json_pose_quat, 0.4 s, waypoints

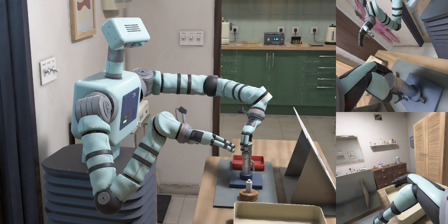R 489 -207 236, 57 62 -54, 78 -61 13, 81, tips 13 -10 103, 18 89 104, 3 90 105. L 545 54 146, 0 -1 -100, 21 98 -1, 38, tips 13 -14 105, 18 -65 106, 3 -64 105. Camera 726 -1706 729, -26 93 -24, 96 26 -1
{"right": {"position": [0.489, -0.207, 0.236], "rotation": [0.157, -0.772, -0.414, -0.455], "gripper": 0.081, "thumb": [0.013, -0.010, 0.103], "index": [0.018, 0.089, 0.104], "middle": [0.003, 0.090, 0.105]}, "left": {"position": [0.545, 0.054, 0.146], "rotation": [0.001, -0.104, -0.995, 0.003], "gripper": 0.038, "thumb": [0.013, -0.014, 0.105], "index": [0.018, -0.065, 0.106], "middle": [0.003, -0.064, 0.105]}}

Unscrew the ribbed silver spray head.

{"right": {"position": [0.490, -0.207, 0.236]}, "left": {"rotation": [0.000, -0.095, -0.996, -0.002], "gripper": 0.017, "thumb": [0.013, -0.022, 0.105], "index": [0.018, -0.057, 0.106], "middle": [0.003, -0.058, 0.105]}}
